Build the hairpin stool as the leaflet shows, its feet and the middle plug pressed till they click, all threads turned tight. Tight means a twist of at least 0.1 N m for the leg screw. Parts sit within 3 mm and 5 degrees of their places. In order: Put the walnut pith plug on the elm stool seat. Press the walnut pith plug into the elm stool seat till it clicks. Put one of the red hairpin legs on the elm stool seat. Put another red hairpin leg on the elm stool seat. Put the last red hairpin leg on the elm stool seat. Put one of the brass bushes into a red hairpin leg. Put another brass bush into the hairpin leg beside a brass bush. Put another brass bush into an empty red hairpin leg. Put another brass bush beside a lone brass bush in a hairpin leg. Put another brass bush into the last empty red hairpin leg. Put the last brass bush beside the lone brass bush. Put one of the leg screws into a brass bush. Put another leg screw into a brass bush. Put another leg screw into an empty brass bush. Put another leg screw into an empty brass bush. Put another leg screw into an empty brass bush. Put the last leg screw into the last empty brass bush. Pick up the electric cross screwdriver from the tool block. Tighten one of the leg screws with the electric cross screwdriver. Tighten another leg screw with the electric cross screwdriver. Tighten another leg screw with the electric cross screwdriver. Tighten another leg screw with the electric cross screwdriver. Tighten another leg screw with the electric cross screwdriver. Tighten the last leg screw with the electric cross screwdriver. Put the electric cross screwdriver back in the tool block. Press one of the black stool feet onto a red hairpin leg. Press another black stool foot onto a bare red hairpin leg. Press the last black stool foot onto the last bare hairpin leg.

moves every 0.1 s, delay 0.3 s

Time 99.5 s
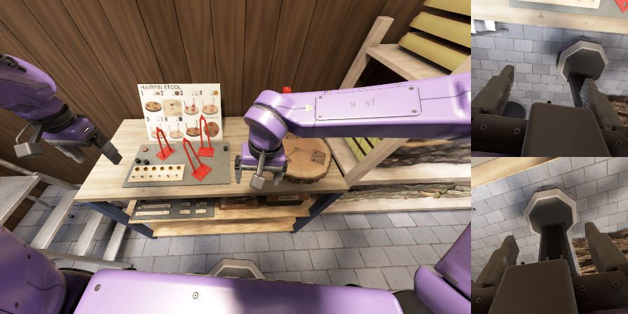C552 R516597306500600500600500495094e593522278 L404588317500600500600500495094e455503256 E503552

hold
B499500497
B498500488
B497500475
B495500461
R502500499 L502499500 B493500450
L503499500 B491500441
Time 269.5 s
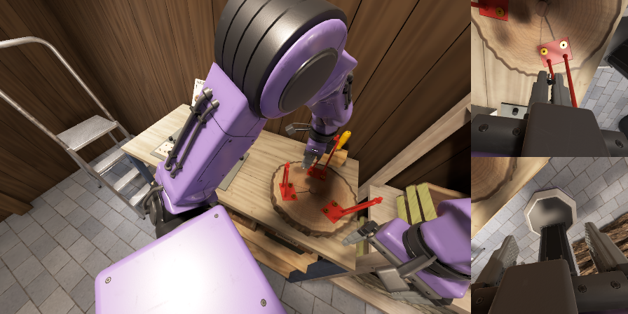C549 R572598262500600500554500416094e593523183 L569613334501600497447498415010e512512293 E558549

L561542477499526497500e538545520
L556539480499523497500e534546518
L548536484500519497500
L532533491500513497500
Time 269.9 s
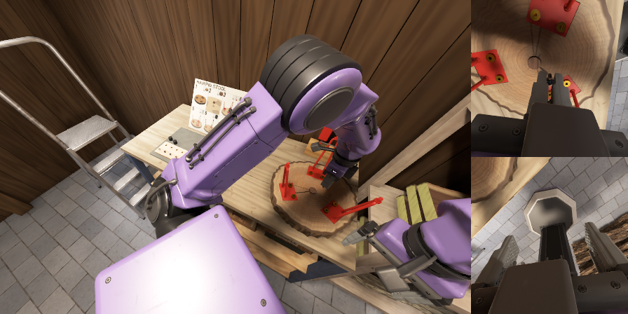C549 R572598262500600500554500416094e593523183 L590628324501600495422498438010e526525300 E558549

L518528495500507498500
L507518500
hold
hold
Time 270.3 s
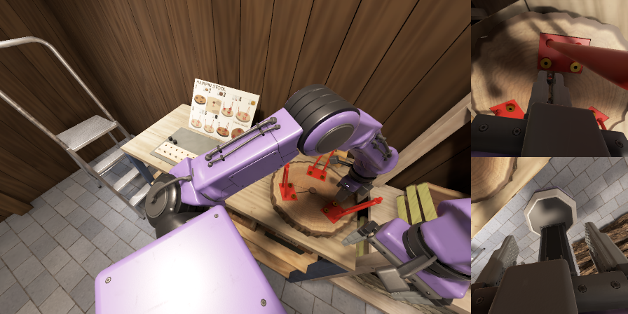C549 R572598262500600500554500416094e592523183 L602639320502600494412499453010e533537302 E558549

L500500501
hold
L500501500
L500506500
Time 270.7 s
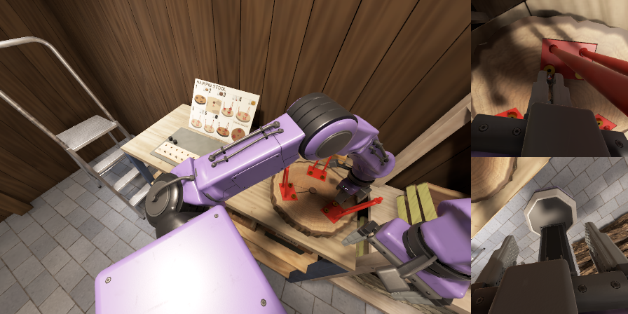C549 R572598262500600500554500416094e593523183 L603643320503600494411500454010e535540303 E558549

L500511499e501506505
L499512499e501507507
L500509500e500505507
L500506500
L500504500
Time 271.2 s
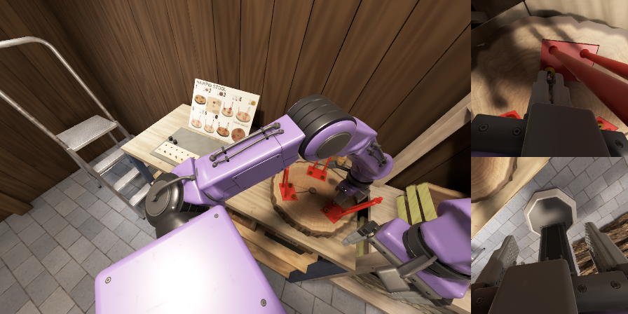C549 R572598262500600500554500416094e593523183 L603645320503600494411500454010e536542304 E558549

hold
L500501500
hold
hold
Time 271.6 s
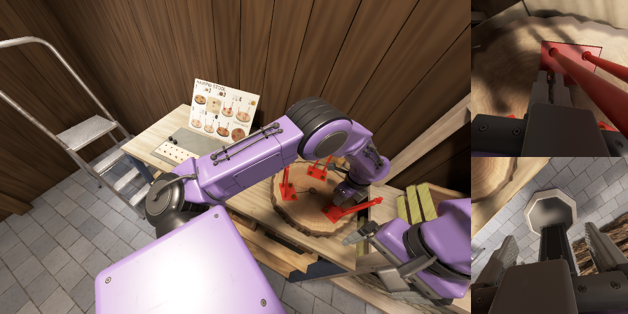C549 R572598262500600500554500416094e593524183 L603647320503600494411500454010e536543306 E558549

hold
L500502500
L500504500
L500505500
L500505500
L500504499
L499504499
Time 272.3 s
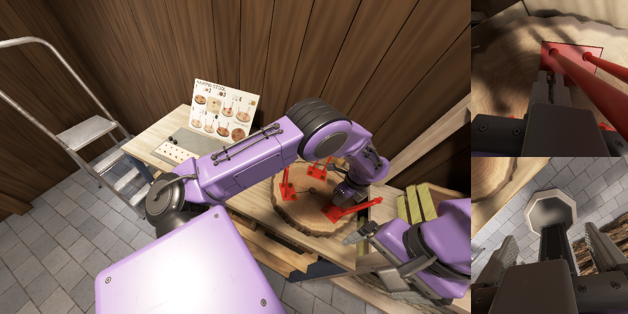C549 R572598262500600500554500416094e593523183 L603648320503600494411500454010e536544306 E558549

L500503500
L500503500
hold
hold
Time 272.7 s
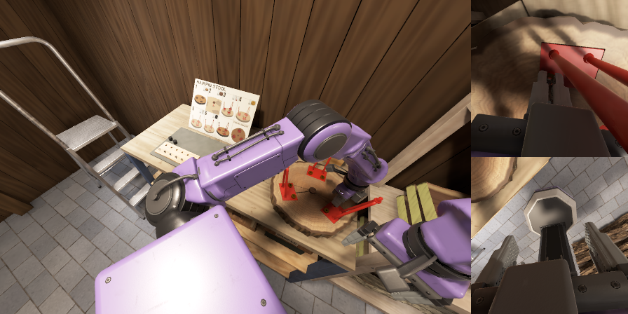C549 R572598262500600500554500416094e593523183 L603650319503600494411500454010e537545306 E558549

L500502500500501500515
hold
hold
hold
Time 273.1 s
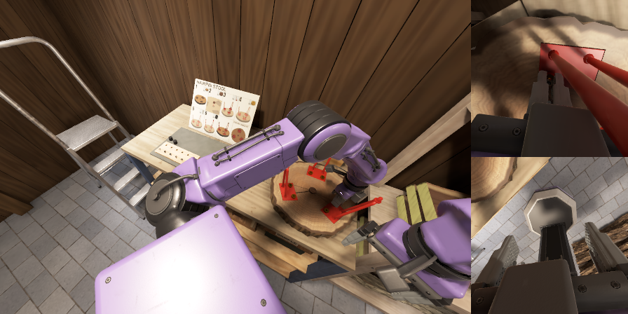C549 R572598262500600500554500416094e593524183 L603650320503600494411500454010e537545306 E558549

L499497500
L497486502500498500500
L493474505500496500500
L478468514500489501500
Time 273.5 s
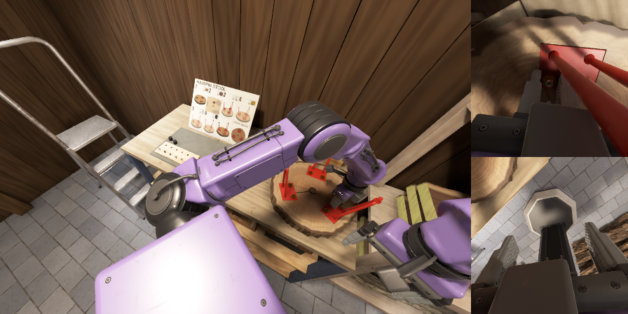C549 R572598262500600500554500416094e593523183 L603651319503600494411500455025e537545306 E558549

L462470524500482502500
L446474534501475502500
L438478540501471502500
L436480544501469502500
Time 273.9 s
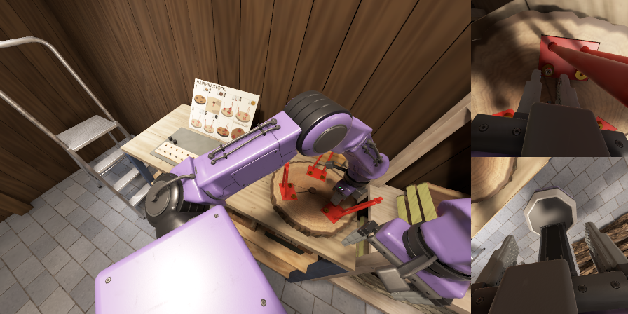C549 R572598262500600500554500416094e592523183 L600644321503600494413500450025e533539306 E558549

L437482547500467502500e469472506
L441484552500466502500
L445487557500465503505
L448492561501466503500
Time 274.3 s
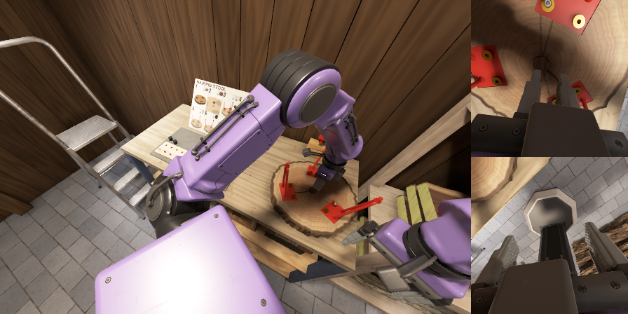C549 R572598262500600500554500416094e593524183 L578634336503600496438499422025e520523309 E558549

L450497563501466502500
L449502563501468501500
L446504561501469501500
L442506556501471501500e488506523
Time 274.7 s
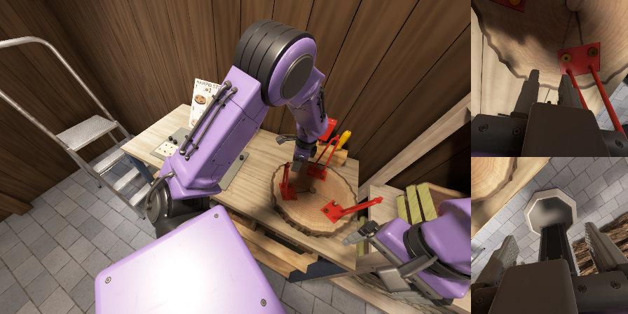C549 R572598262500600500554500416094e593523183 L561630353503600497470498405030e513519313 E558549

L439507552502472501500e487506522
L435507546502473501500e484505521
L432507542502474501500
L429507536501475501500
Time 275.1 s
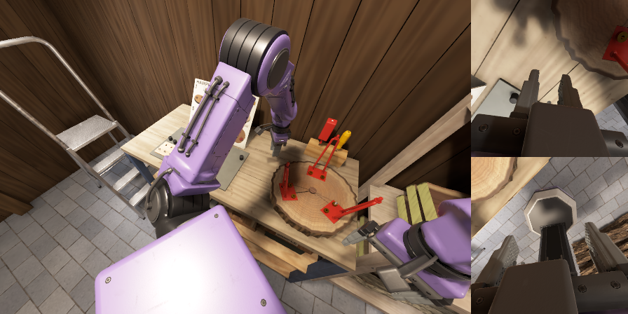C549 R572598262500600500554500416094e593523183 L542631374502600499508498400030e508521321 E558549

L427506531501475501500
L424506524501475500500
L423506518502475500500
L422507512502475500500
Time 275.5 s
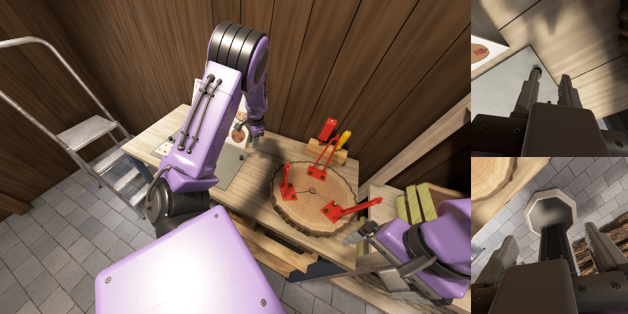C549 R572598262500600500554500416094e593524183 L515634391502600501543500410030e498523331 E558549

L422507507501475500500
L421507501501474500500e472501509
L421507495501474500500e472501507
L422507489502473500500
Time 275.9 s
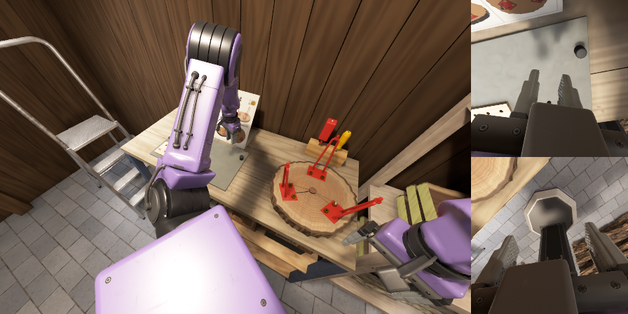C549 R572598262500600500554500416094e593524183 L491636397502600503566501425030e490523335 E558549

L423508483501472500500
L425509479501470500500
L429512475501470499500
L438514475501472499500
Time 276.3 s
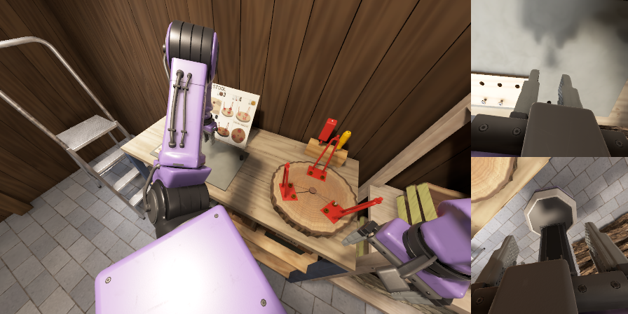C549 R572598262500600500554500416094e593524183 L460639395501600505588501453030e476523337 E558549

L449517478501476499500e479509506
L467520485501484500500e490513510
L482522492501491501500e495515511
L494517497
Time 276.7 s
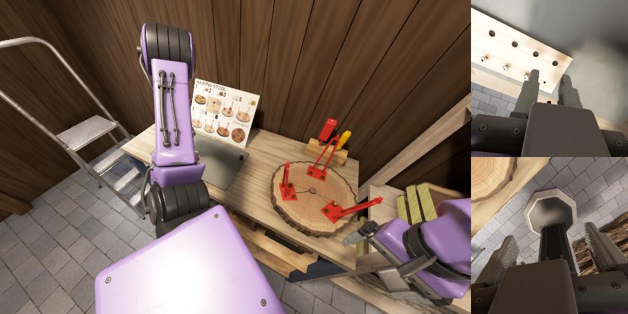C549 R572598262500600500554500416094e593524183 L436643386501600506599500487030e465525339 E558549

hold
L500502499500500500500
hold
hold
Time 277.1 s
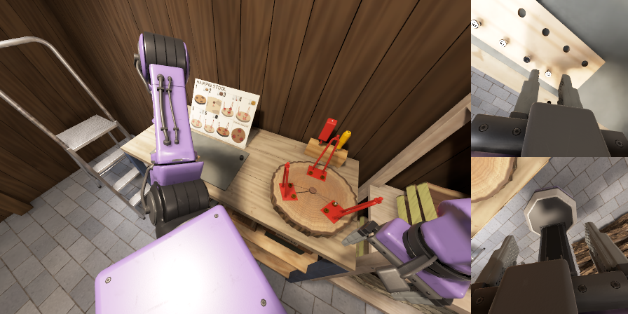C549 R572598262500600500554500416094e593523183 L429650383500600507600500498030e463528341 E558549

L500505499500500500497
L500512498500500500497
L500515497500500500497
L500515497
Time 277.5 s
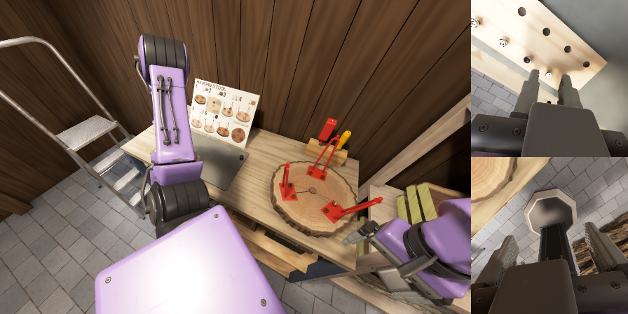C549 R572598262500600500554500416094e593523183 L429650383500600507600500499030e463529342 E558549

L500511499500500500497
L500508499
L500504500500500500496
hold
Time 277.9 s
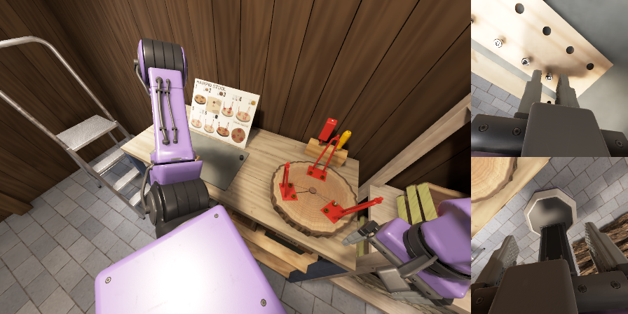C549 R572598262500600500554500416094e593523183 L429655382500600507600500499023e461531343 E558549

hold
L500500500500500500497
L500500500500500500497
L500500500500500500497
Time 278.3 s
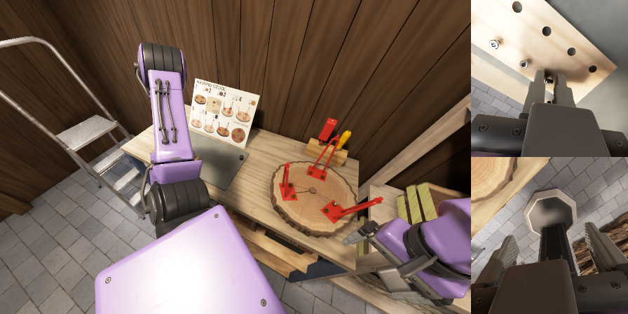C549 R572598262500600500554500416094e593523183 L429657382500600507600500499016e460532344 E558549

hold
L500500499500500500497
hold
hold
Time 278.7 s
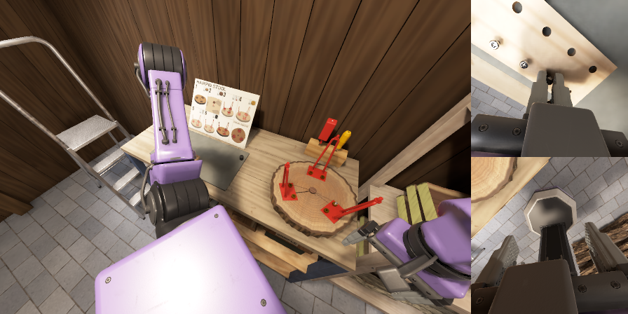C549 R572598262500600500554500416094e593523183 L429657382500600507600500499011e460532344 E558549

L500500500
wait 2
L500498500500500500495
L500495500
L500491500
L501487500
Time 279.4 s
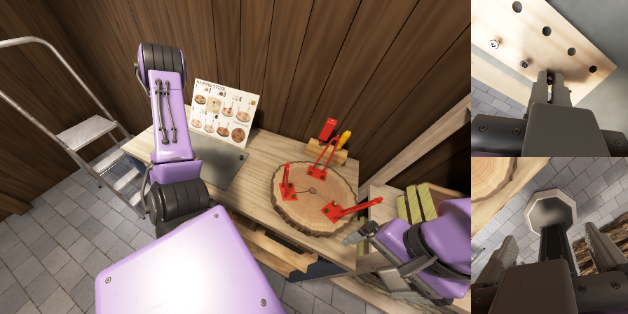C549 R572598262500600500554500416094e593523183 L429657382500600507600500499010e460532344 E558549

L506479501500503500500
L515472503500508501500
L532468508499517501500
L550470512498526501500
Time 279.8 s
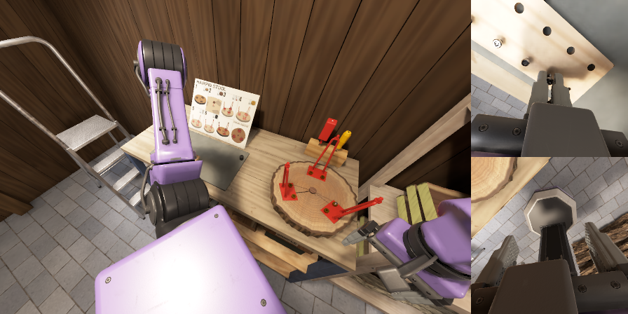C549 R572598262500600500554500416094e593523183 L429654382500600507600500499010e461531343 E558549

L564473513498531501500
L571475512498532501500
L573476508499530501500e538485482
L574476503499528500500
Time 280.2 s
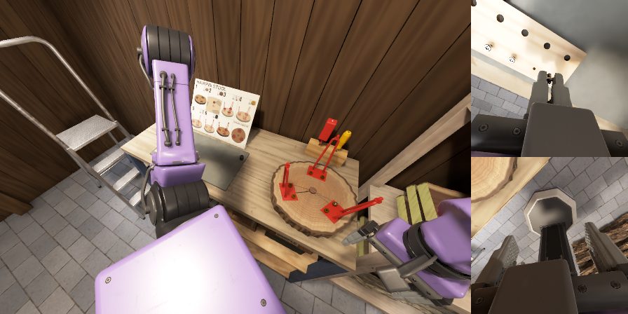C549 R572598262500600500554500416094e593523183 L439644385500600506598501481010e469524338 E558549

L574476499499527500500
L575476494499525500500
L574476490499524500500
L573476486499523500500
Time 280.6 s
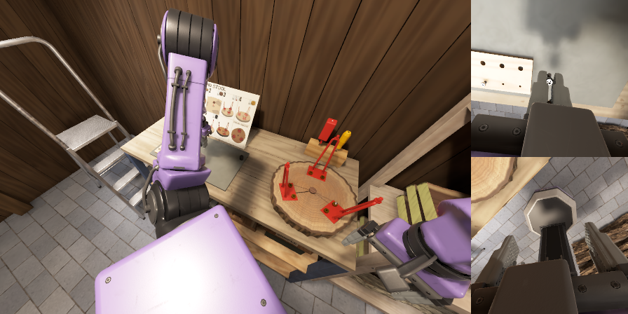C549 R572598262500600500554500416094e593523183 L464636388500600505584502446010e482519332 E558549

L572476482499522499500
L571476478499522499500e522491470
L570476474499522499500
L569475470499522499500
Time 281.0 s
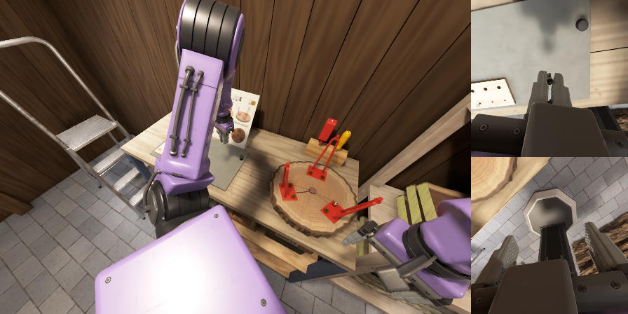C549 R572598262500600500554500416094e593523183 L493626385501600503561502421010e495513321 E558549

L567475466499521499500
L565475462499521499500
L562476458498522499500
L559476455498523499500e506495470
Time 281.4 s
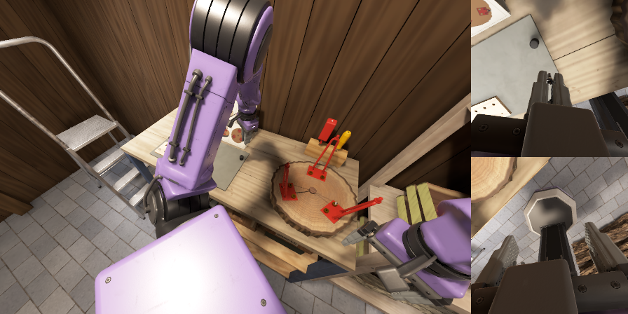C549 R572598262500600500554500416094e593523183 L515619377501600502541501409010e500511312 E558549

L556477451498524499500e505495470
L555479448499525499500
L552487444499527498500
L549498441499529498500
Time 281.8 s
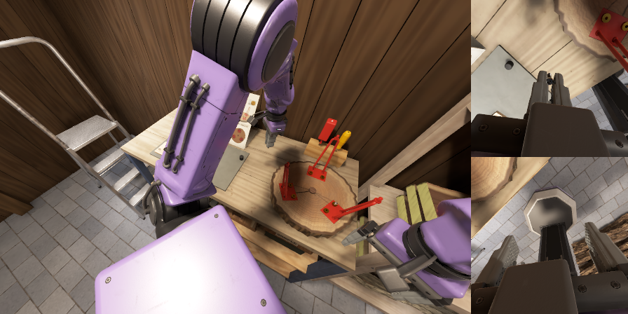C549 R572598262500600500554500416094e593523183 L540609361502600500512500401010e504509298 E558549

L544515441499530498500
L541529443498530498500e512507501
L540540448498530498500e519512508
L542545452498530497500
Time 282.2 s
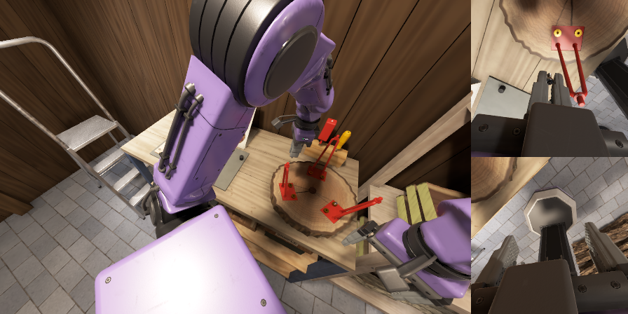C549 R572598262500600500554500416094e593523183 L556606344502600499483499402010e505508292 E558549

L546547459499529497500
L550547465499528497500e537532518
L549545472500524497500e537536518
L545541479500520497500e533536515
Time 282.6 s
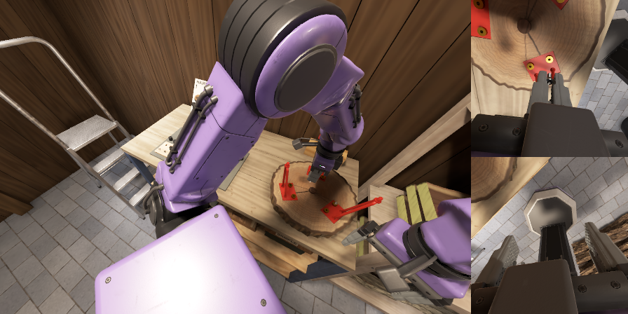C549 R572598262500600500554500416094e593523183 L572620323502600496444498417010e515514294 E558549

L531536487500513497500e526531509
L518529494500507498500e518524509
L507519499
hold
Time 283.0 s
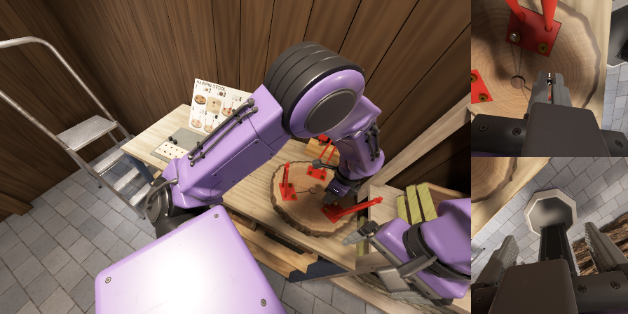C549 R572598262500600500554500416094e592523183 L587634314503600495424499435010e525524298 E558549

L501502501500500499500
hold
hold
L501506501
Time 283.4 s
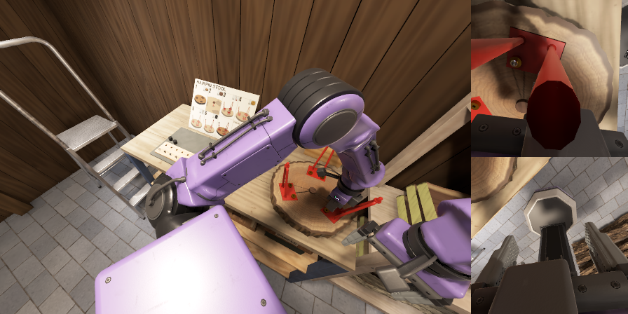C549 R572598262500600500554500416094e593523183 L592642312504600495420500440010e530530300 E558549

L501511502
L501513502
L500509501
L500506501
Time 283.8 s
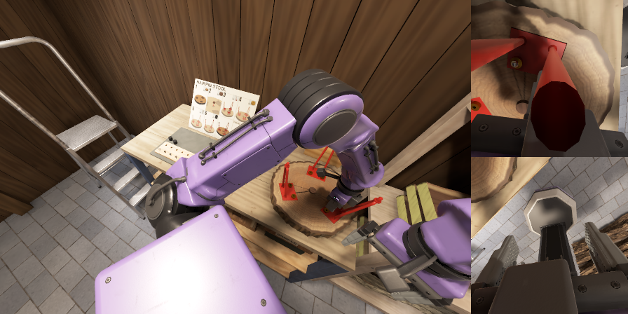C549 R572598262500600500554500416094e593524183 L592644313504600495420500440010e530531301 E558549

L500504500
L500504500
hold
hold
